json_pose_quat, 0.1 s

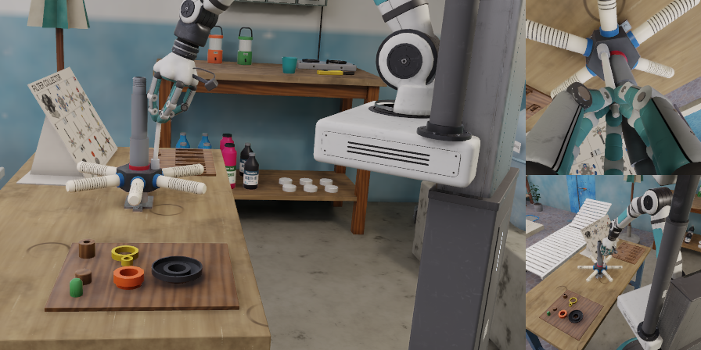R 610 83 209, 26 20 -94, 77 55 33, 4, tips 0 -9 146, 9 -2 147, 6 9 148, -6 9 147, -10 -2 147. Base. Camera -267 1235 482, 44 -85 -27, -88 -47 6
{"arm": {"position": [0.610, 0.083, 0.209], "rotation": [0.073, 0.448, 0.878, 0.149], "gripper": 0.004, "thumb": [0.000, -0.009, 0.146], "index": [0.009, -0.002, 0.147], "middle": [0.006, 0.009, 0.148], "ring": [-0.006, 0.009, 0.147], "little": [-0.010, -0.002, 0.147]}, "base": [0.000, 0.000, 0.000]}

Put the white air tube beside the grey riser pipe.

{"arm": {"position": [0.614, 0.086, 0.207], "rotation": [0.104, 0.444, 0.866, 0.205], "gripper": 0.042, "thumb": [0.000, 0.022, 0.120], "index": [-0.033, 0.009, 0.105], "middle": [-0.020, -0.028, 0.104], "ring": [0.018, -0.026, 0.104], "little": [0.033, 0.009, 0.103]}}
